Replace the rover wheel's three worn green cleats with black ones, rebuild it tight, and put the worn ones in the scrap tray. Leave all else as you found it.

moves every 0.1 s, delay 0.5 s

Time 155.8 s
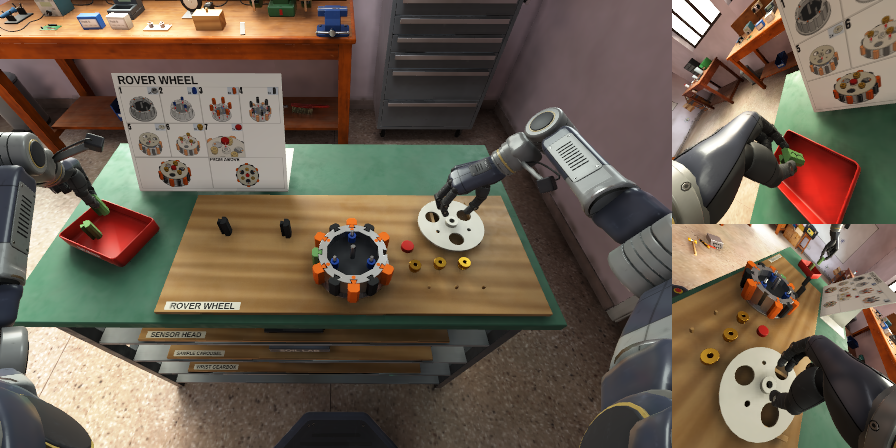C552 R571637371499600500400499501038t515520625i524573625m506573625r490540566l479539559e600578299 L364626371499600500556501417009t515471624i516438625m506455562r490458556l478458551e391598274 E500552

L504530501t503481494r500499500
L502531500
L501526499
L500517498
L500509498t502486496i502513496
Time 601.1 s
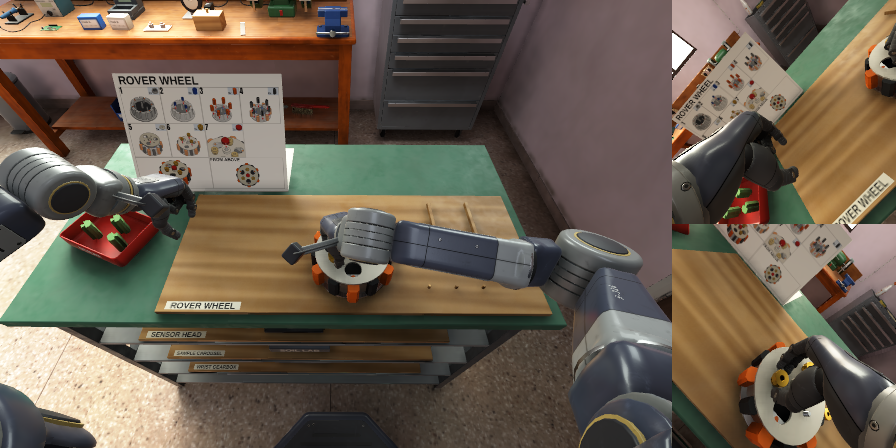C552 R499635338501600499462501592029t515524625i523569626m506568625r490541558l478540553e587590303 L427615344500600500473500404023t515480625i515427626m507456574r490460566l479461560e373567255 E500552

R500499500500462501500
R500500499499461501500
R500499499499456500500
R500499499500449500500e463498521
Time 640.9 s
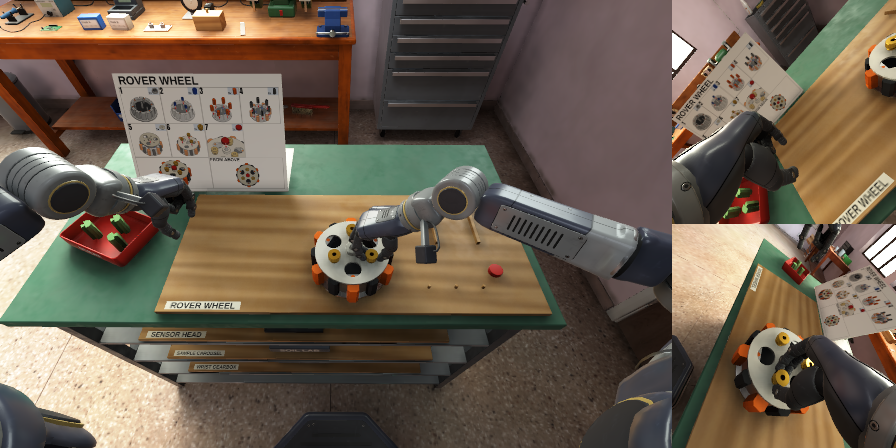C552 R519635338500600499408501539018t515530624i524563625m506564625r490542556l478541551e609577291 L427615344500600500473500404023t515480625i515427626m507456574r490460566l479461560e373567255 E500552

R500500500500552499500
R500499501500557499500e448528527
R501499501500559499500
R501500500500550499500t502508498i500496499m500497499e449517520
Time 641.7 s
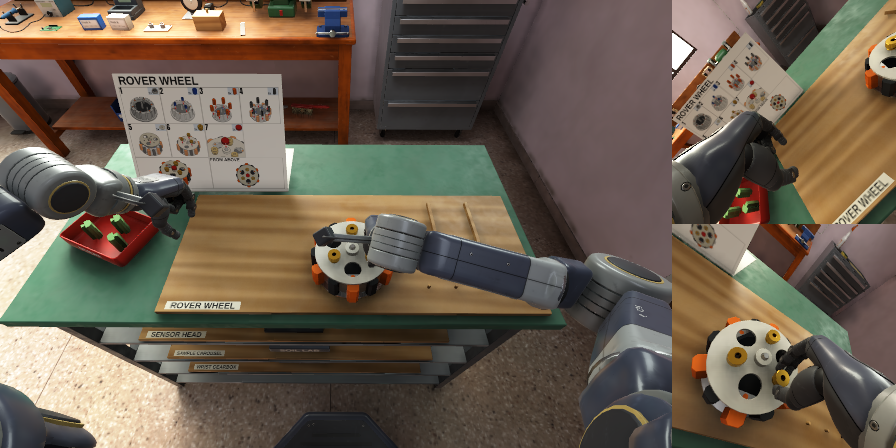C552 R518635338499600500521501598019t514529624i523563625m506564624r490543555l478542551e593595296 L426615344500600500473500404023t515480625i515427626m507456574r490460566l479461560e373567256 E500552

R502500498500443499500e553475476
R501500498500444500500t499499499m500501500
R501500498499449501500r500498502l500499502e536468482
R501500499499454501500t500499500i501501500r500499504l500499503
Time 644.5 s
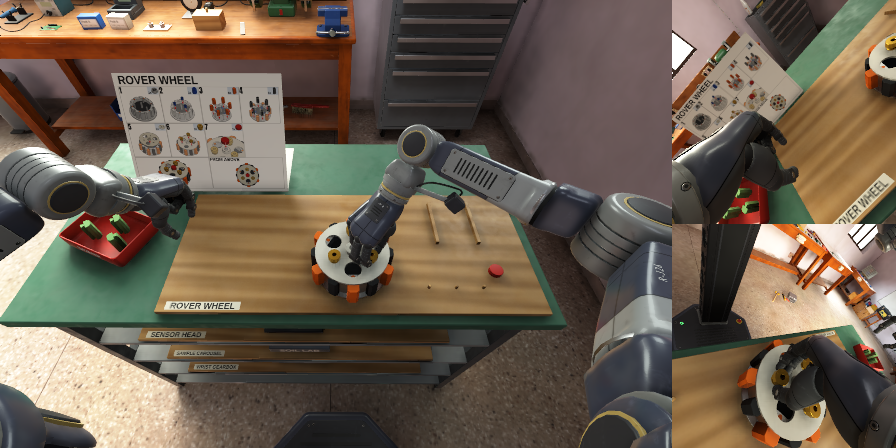C552 R518635338501600500418501443019t514529624i524564625m507564625r490541563l479539557e591577306 L427615344500600500473500404023t515480625i515427626m507456574r490460566l479461560e373566255 E500552

R500499498500538500500
R500500498500537500500r500501498l500501499
R500500498500538500500
R499499499501541500500
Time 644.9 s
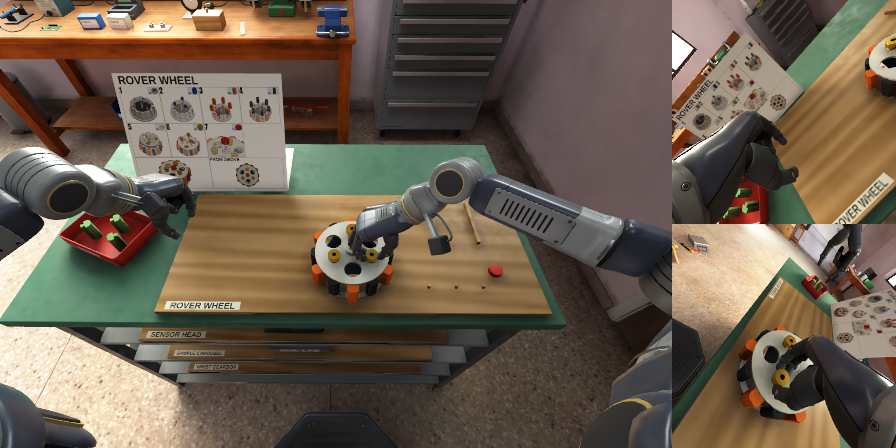C552 R519635338501600499402501518019t515529624i523564625m506563625r490541560l479540554e606578293 L426615344500600500473500404023t515480625i515427626m507456574r490460566l479461560e373567255 E500552

R499499499501544500500t503513496r499501499l500501499
R499499499501549500500
R500499500501555499500e454531524
R500499501500559499500
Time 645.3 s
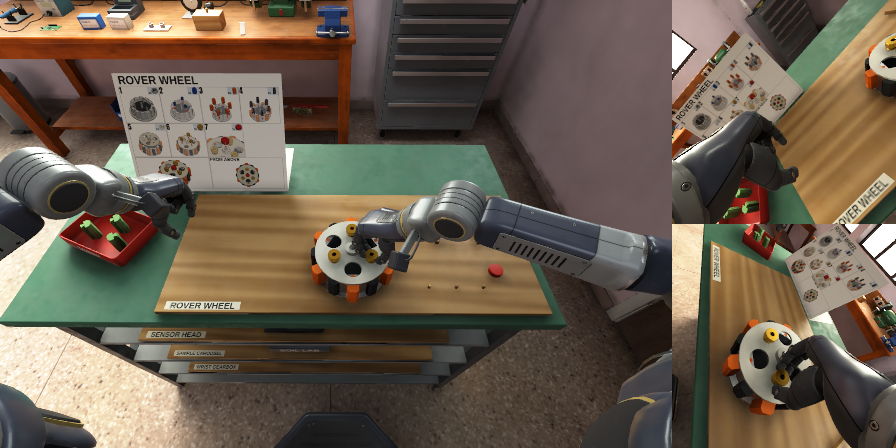C552 R519635338500600499427501568019t515530625i523564625m506563625r490541557l479540552e610576289 L427615344500600500473500404023t515480625i515427626m507456574r490460566l479461560e373566255 E500552

R501499501501559499500t506511497i499496499r500501499e441522524
R500499499501538499500t504505500i500499500m500499500
R499499499501511499500t503500500i500501500m500502500r500499500
R499499500501482500500t504498501i500502500m500504501r500499500
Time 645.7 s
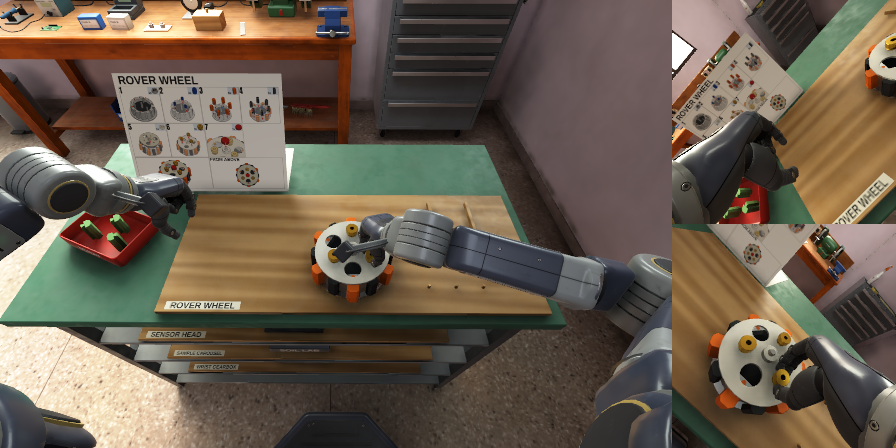C552 R518635338499600499488501599018t513530624i524563625m506564626r490542556l478541551e601589292 L426615344500600500473500404023t515480625i515427626m506456574r490460566l479461560e373566255 E500552

R499499500500459500500t504497500i500503500m500505500e540484488
R501499500500447500500t503497500i500504500m500505500
R502499499500445500500t504502500i500499501m501496500r500499507l501498506e550473476
R501498499501460500500t503501500i500497501r500499510l501498509
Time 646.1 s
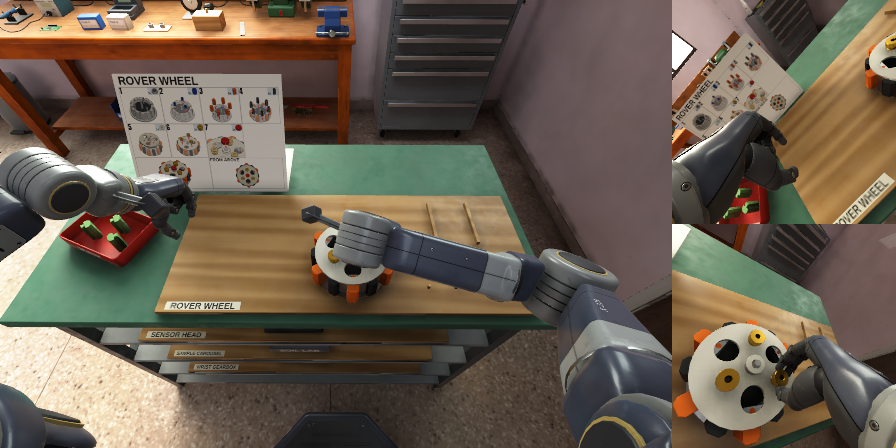C552 R519635338499600499551501586017t509530624i524563625m506562625r490543556l478541551e581599301 L427615344500600500473500404023t515480625i515427626m507456574r490460566l479461560e373567255 E500552

R501498499501480501500i500496500
Rt501503500i499499500m500498499
Rt500508498i499498499m499497498r500500499l500500499
R500500499500500500500t500513497i499496498m499495497r500500497l500500497
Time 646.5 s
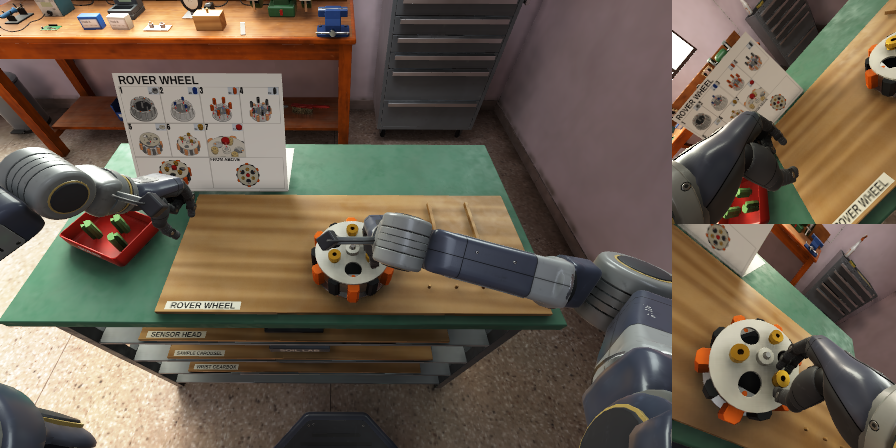C552 R519635338500600499492501600026t512526624i524567625m506568626r490541556l478541551e595593296 L427615344500600500473500404023t515480625i515427626m506456574r490460566l479461560e373567255 E500552

Rt500514496i499494498m500494497
Rt500512497i500495499m500494498r500500497l501500497
Rt500509498i500497500m500495499r500500497
Ri500497499l501501498
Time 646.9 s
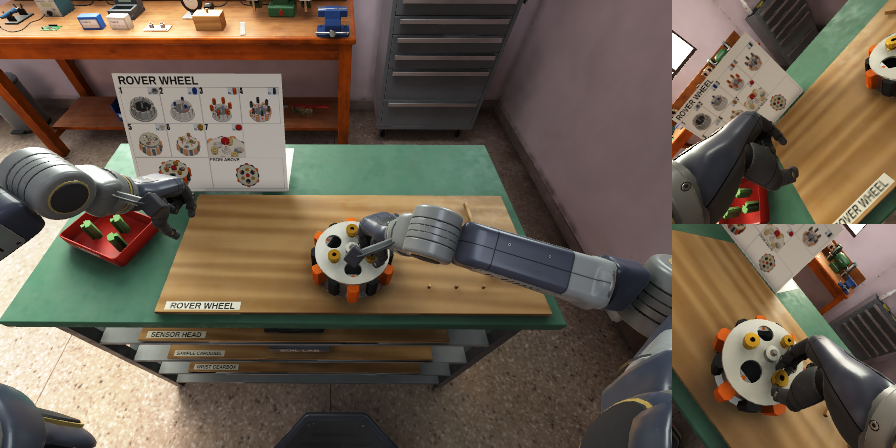C552 R519635338500600499464501593022t515527625i524564626m507563626r490541566l479539560e604587290 L427615344500600500473500404023t515480625i515427626m507456574r490460566l479461560e373567255 E500552

Rr500500497l500500498
Rl500500498
R500500500
Rt499510498r500501498l500501498
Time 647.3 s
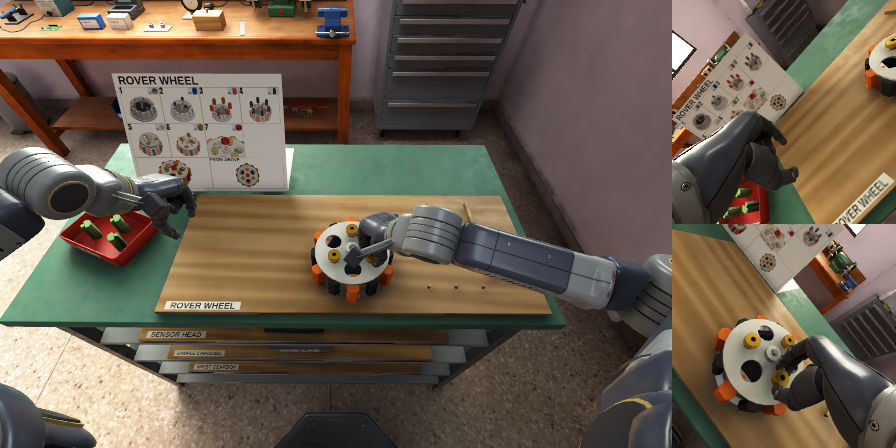C552 R519635338500600499464501593019t515529624i524563625m506563625r490540562l479539556e604587291 L427615344500600500473500404023t515480625i515427626m507456574r490460566l479461560e373567255 E500552

hold
Rt499512497m500495498r500501498
Rt500513496i499496499r500501499l500501499
R500500500500504500500t500519494i499494498m500492496
R500499499500516500500t501527490i498490497m500488494r499502499
R499499499501526500500i498490497e480513512
R499500499501529500500t503527490i498489497m499486494
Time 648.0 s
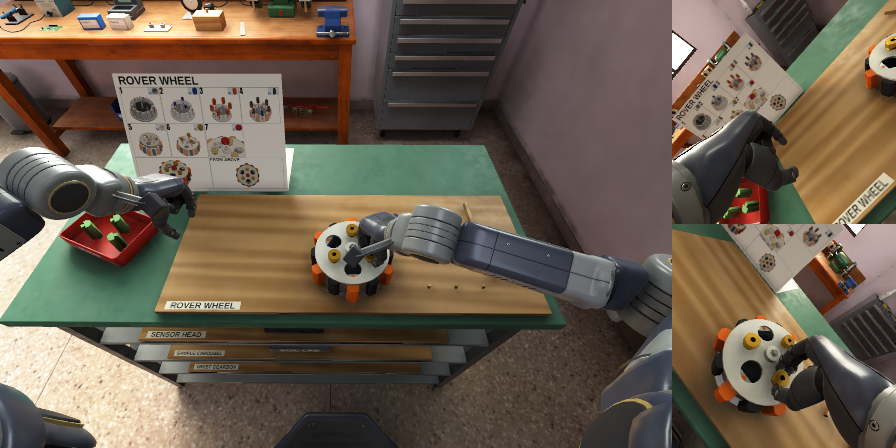C552 R518635339500600499464501593020t515528625i524563625m506563626r490541557l479541552e604587291 L427615344500600500473500404023t515480625i515427626m507456574r490460566l479461560e373567256 E500552

R500499499500525500500t506527490i499491497
R501499499500514500500t509527490
hold
Rt512525491
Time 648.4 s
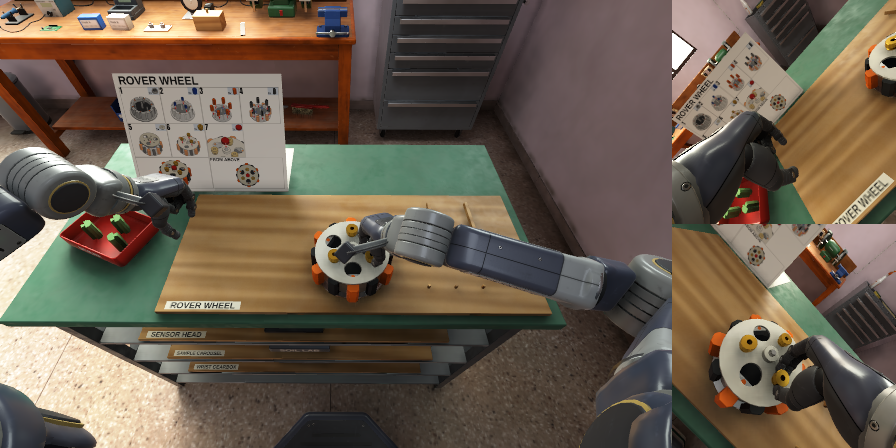C552 R518635338500600499480501598018t512530624i524562624m507563625r490542556l478541551e601589292 L427615345500600500473500404023t515480625i515427626m506456574r490460566l479461560e373567256 E500552

hold
R501499500500498500500t508515496i498495499m499491497
R501499500500491500500t501503500i500499500m500498500
R501499500500487500500t499499500i500501500m500501500e512491496
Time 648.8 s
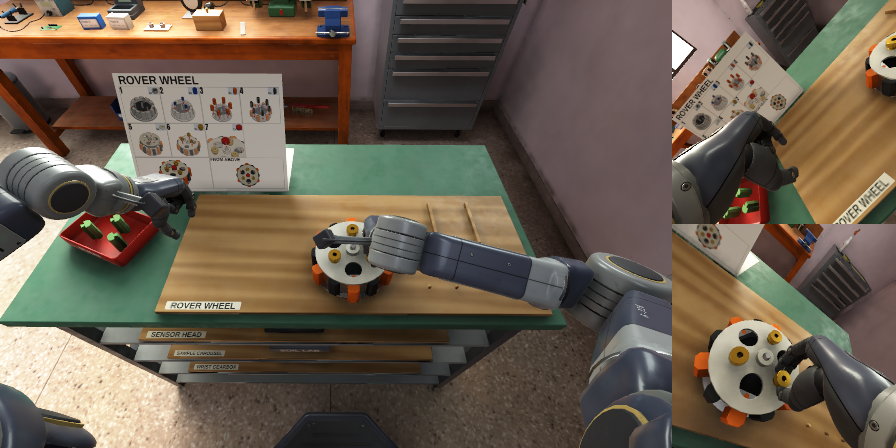C552 R518635338500600500508500600016t508531623i524560624m507564625r490543556l478542551e593594296 L427615344500600500473500404023t515480625i515427626m507456574r490460566l479461560e373567255 E500552

R501499499500492500500t499498500i500503500m500503500
Rt499498499i500504500m500504500
R501500499t501495500i500506500m500506500r500499501l500499501
Rt504495500i500506500r500500503l500499504
